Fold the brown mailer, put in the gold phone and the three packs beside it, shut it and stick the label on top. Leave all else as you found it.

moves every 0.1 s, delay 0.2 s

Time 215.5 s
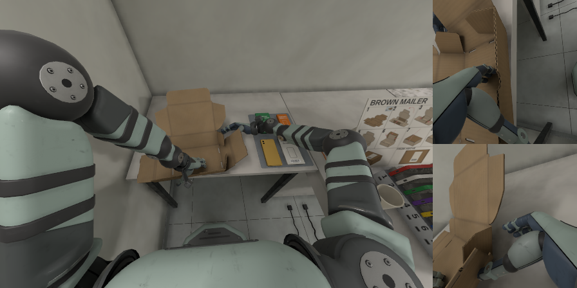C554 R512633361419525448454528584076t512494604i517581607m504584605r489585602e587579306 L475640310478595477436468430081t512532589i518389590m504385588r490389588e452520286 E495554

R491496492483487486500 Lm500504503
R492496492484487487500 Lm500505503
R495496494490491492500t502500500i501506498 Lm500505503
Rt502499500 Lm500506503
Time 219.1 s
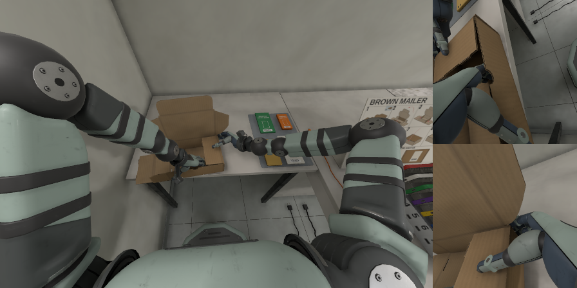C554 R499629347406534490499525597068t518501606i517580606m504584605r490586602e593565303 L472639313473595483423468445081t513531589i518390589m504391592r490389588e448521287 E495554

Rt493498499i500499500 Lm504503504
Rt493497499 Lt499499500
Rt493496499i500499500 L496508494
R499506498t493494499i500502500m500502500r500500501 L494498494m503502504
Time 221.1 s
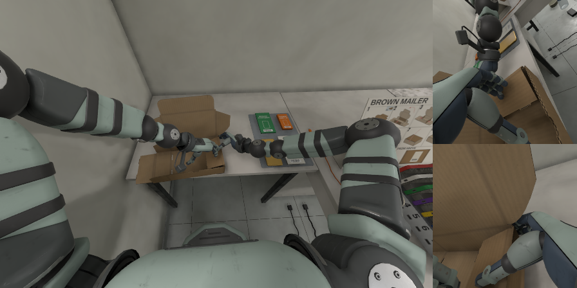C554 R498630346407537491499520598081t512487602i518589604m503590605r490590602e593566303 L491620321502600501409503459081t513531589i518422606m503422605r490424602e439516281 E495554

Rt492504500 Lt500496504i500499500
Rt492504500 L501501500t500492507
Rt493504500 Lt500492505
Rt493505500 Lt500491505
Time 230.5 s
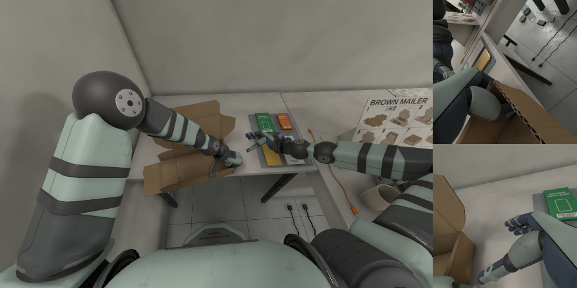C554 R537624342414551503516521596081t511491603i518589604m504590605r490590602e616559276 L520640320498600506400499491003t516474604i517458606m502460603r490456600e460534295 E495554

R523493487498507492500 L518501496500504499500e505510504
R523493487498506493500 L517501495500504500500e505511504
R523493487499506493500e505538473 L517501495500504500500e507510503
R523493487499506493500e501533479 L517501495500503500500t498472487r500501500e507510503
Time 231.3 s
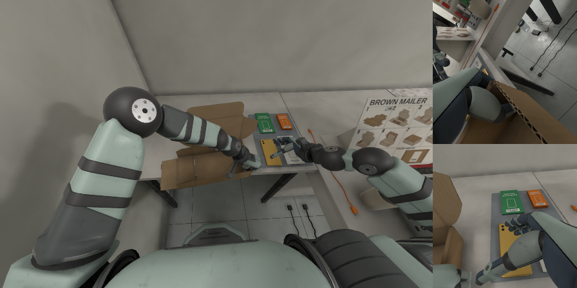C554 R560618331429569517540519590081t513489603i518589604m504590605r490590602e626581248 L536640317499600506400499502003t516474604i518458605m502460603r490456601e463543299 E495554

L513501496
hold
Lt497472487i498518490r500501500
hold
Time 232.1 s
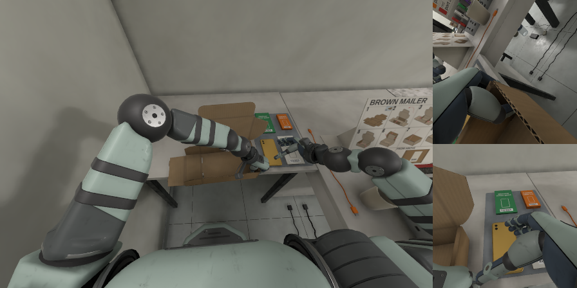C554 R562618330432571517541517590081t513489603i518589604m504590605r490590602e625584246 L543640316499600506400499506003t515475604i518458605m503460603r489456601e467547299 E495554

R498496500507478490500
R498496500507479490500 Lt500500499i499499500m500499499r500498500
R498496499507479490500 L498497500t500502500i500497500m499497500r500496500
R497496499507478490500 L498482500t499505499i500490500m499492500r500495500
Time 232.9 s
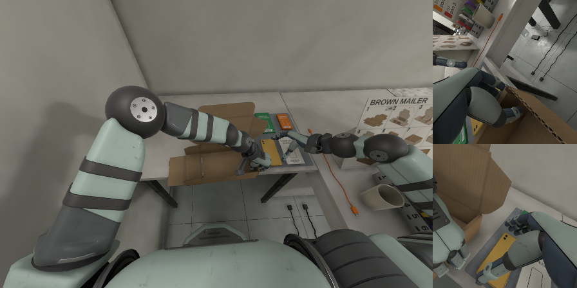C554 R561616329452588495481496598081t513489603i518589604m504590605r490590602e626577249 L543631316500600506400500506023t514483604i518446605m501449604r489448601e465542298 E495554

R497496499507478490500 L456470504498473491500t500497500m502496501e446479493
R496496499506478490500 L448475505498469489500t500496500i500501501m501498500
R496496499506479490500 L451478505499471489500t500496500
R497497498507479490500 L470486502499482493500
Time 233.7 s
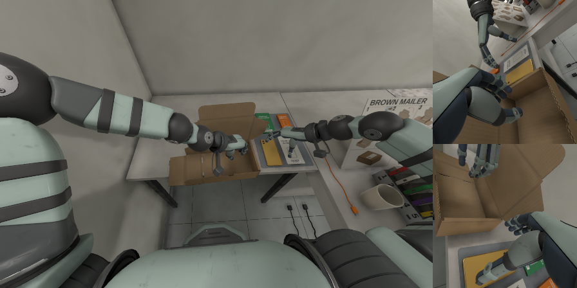C554 R561613329487599494422494563081t513489603i518589604m504590605r490590602e623559261 L519611319515599507412516455028t513481605i518440606m503440605r489440602e435525290 E495554

R496496498506480491500 L499499498
R497497498504488494500
R499499498502496498500
hold
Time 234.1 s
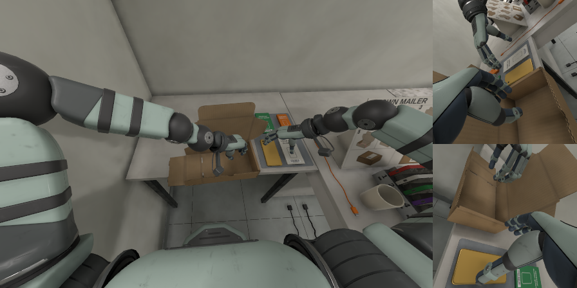C554 R560612329499600499408500540081t513489603i518589604m504590605r490590602e621553264 L519611318515599507412516455028t513481605i518440606m503440605r489440602e435525289 E495554

R500499499
hold
hold
L498499499
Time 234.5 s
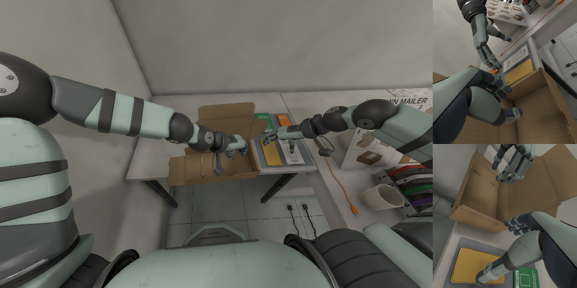C554 R560613328500600500408500539081t513489603i518589604m504590605r490590602e620552265 L519611318514599507412516455028t513481605i518440606m503440605r489440602e435525289 E495554

R499499499 L498499499
hold
L499499499
hold
hold
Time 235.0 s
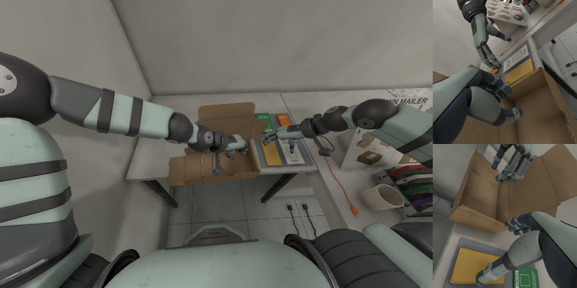C554 R560612329500600500408500539081t513489603i518589604m504590605r490590602e620552265 L519611318515599507412516455028t513481605i518440606m503440605r489440602e434525289 E495554

B499497501
B494489503
B488477505
B482465508
B478456510
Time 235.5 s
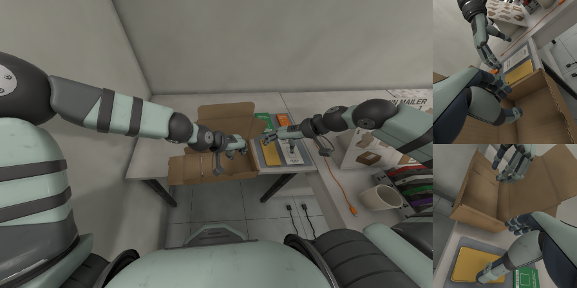C554 R561612328500600500408500539081t513489603i518589604m504590605r490590602e621552264 L519611318515599507412516455028t513481605i518440606m503440605r489440602e435525289 E495554

B474448512
B472444513
L499500500 B471442514
B473445513
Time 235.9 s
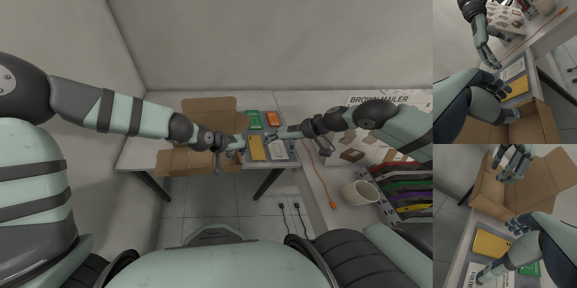C554 R560612328500600500408500539081t513489603i518589604m504590605r490590602e618553265 L519611318515599507412516455028t513481605i518440606m503440605r489440602e432525291 E495554

B474448512
B478456510
B482465509
B488476506
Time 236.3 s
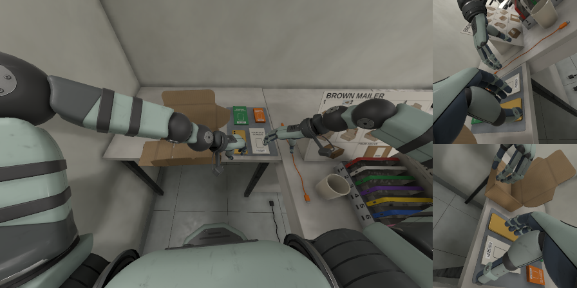C554 R560613329500600500408500539081t513489603i518589604m504590605r490590602e617552266 L518611319514599507412516455028t513481605i518440606m503440605r489440602e431525291 E495554

B494488503
hold
hold
hold
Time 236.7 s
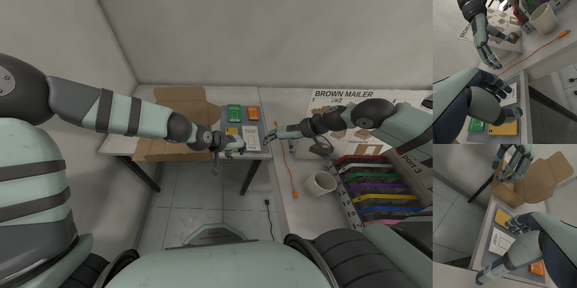C554 R559613329500600500408500539081t513489603i518589604m504590605r490590602e619552266 L518611319514599507412516455028t513481605i518440606m503440605r489440602e432525290 E495554

hold
hold
hold
hold
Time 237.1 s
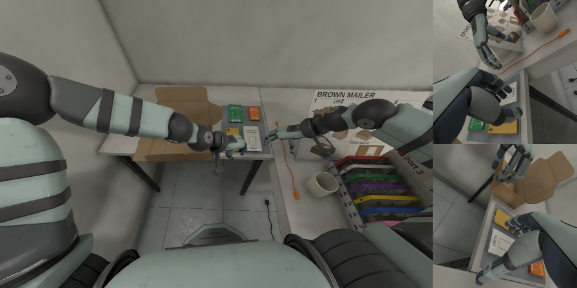C554 R560612328500600500408500539081t513489603i518589604m504590605r490590602e620552265 L519611318515599507412516455028t513481605i518440606m503440605r489440602e434525289 E495554

hold
hold
hold
Li500499500
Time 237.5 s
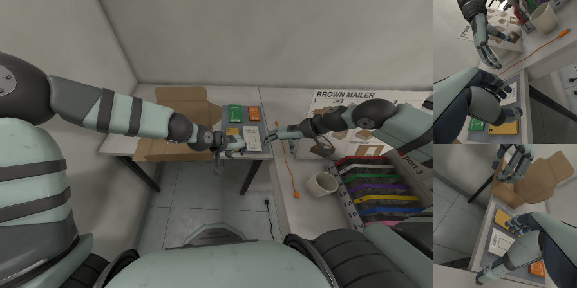C554 R560612329500600500408500539081t513489603i518589604m504590605r490590602e620552265 L519611318515599507412516455028t513481605i518440606m503440605r489440602e435525289 E495554

Lt517496500i500489500m500493502r500498500
Lt536476492i502468496m500472503r500488502
Lt542459478i504450484m500453496r498463497
Lt526447465i504455478m501445482r497451487
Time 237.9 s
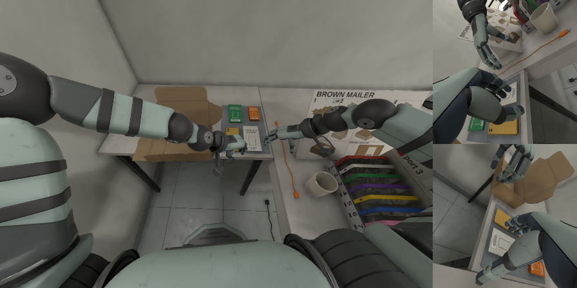C554 R560612329500600500408500539081t513489603i518589604m504590605r490590602e620552265 L519611318515599507412516455032t523479605i518434606m503436607r489439603e434525289 E495554

Lt497450464i502475484m501460479r497455480
Lt488468476i501490491m501479484
Lt490486490i501494494m500492492r499491493
Lt494496498r499497496
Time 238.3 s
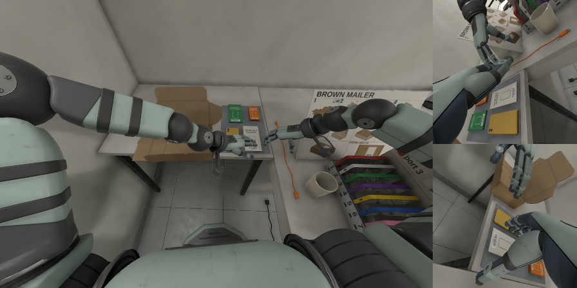C554 R560612329500600500408500539081t513489603i518589604m504590605r490590602e620552265 L519611318515599507412516455028t556421568i522385587m504376591r486385589e434525289 E495554

R493499501 L493500500499499500500t497499501i500497497m500498498r500498497
R475500506500499500500 L475502502497497500500t498499500
R457501511500497500500 L457504504496495500500r500498498
R445501513500496500500 L446506506495493500500
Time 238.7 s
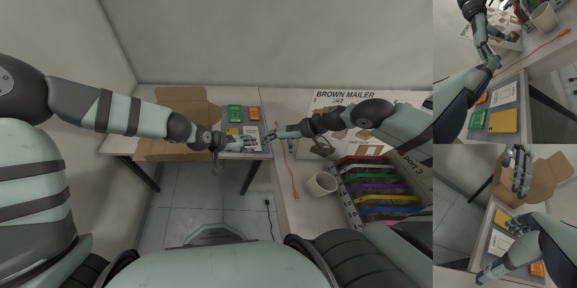C554 R558612329500600500408500539081t513489603i518589604m504590605r490590602e619552266 L516611319514599506413515454025t547413563i523379581m504371586r485380583e433525289 E495554

R442501514500497500500 L444506506494492500500i500500499
R442502514501497500500 L445506506493493500500
R442502514501497500500 L446505506493493500500t501500500i500500499
R442501515501497501500e457496538 L446505507494493500500e463512480
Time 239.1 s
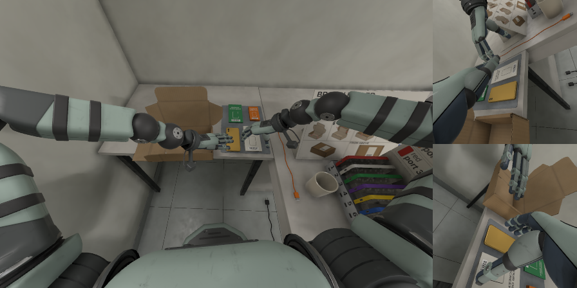C554 R536613335501600500406501535081t513489603i518589604m504590605r490590602e609542280 L495613321514599499418512444025t547413563i522380581m504371585r485378582e418527284 E495554

R442501515500496501500e455500535 L445505507494492500500e466512479
R442502515500496500500e452502532 L445506507493492501500t498499500i500500501e470512479
R443502515501497500500 L446505507494493501500t497499500e475510480
R443502515501497501500 L446505507494493501500
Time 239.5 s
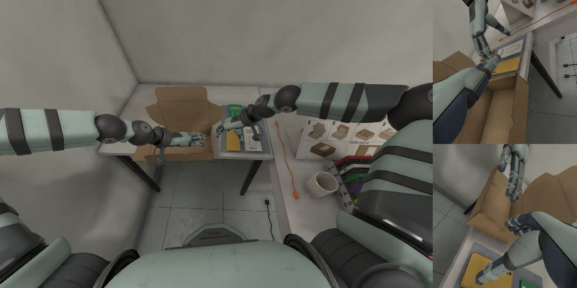C554 R511615342500600499404501529081t513489603i518589604m504590605r490590602e590539296 L472616324515598492425506435025t548413562i522379581m504371585r485378582e402531275 E495554

R444502514501497501500 L447505508494493500500t499500500
R444505514500496500500 L447505508493492500500t501501500
R451514512500497500500 L447505508493492501500
R470533507 L447504508494493501500
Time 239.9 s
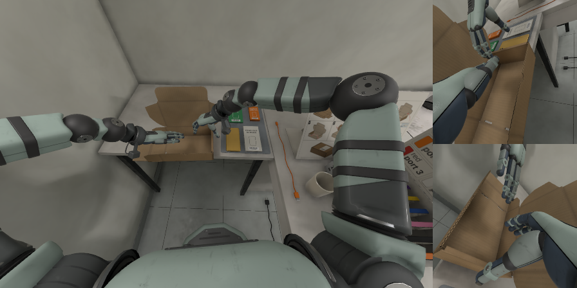C554 R487616348500600500403500525081t513489603i518589604m504590605r490590602e569541306 L449619327517597484432500427024t545412562i522379582m504371585r485378582e392536266 E495554

R491549503 L448504509494493501500t501500500
R501554501 L448504509494493501500
R502548500e494535508 L450505511494493500500
R502535499 L454507516494493500500
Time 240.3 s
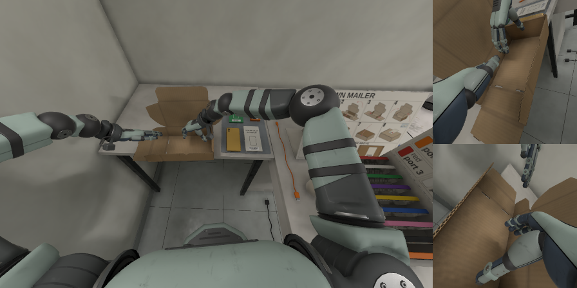C554 R476632351500600499403501523081t513489603i518589604m504590605r490590602e554550312 L427621331518596477440492420025t547413562i522379582m504371585r485378582e389538263 E495554

R502522499 L461510525495495501500
R503513498 L477514540498497501500
L493521551
R503512499 L505526552501500500500
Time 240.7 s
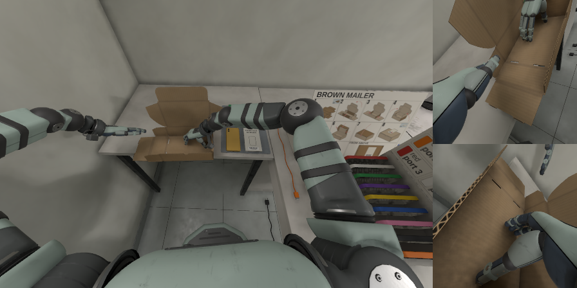C554 R475642353498600501403497523081t512489603i518589604m504590604r490590602e552560315 L408625340520594471447485416025t547413563i522379582m504371585r485378582e389543269 E495554

L515527543502500498500
Rm499501502 L528526524503500497500
Rt500502501m498501502 L532521508503500497500
L521511501
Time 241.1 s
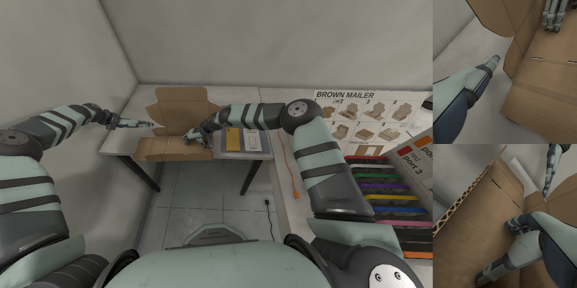C554 R475642352497600502403497523081t513488603i518589604m504589604r490590602e552560314 L411635359522593472447487416025t547413562i522379582m504371585r485378582e399557287 E495554

Rt500503501m498502502 L508503500
hold
hold
Rt501503501 L497500485498499501500
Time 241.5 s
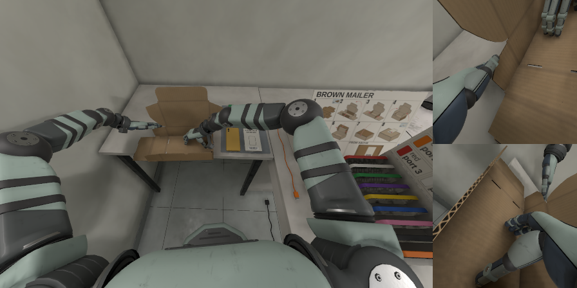C554 R475642353497600502403497523081t512488603i518589604m504589605r490590602e552560315 L418639361524593474447491416024t546412561i522379582m504371585r485378582e400560289 E495554

Rm498502502 L493498470496498502500t500501502
R504512498498500496500t500504501 L496495462494496502500e482478476
L504492462492495503500t500500501e485479477
Rm498502501 L514491465490496503500e493479484
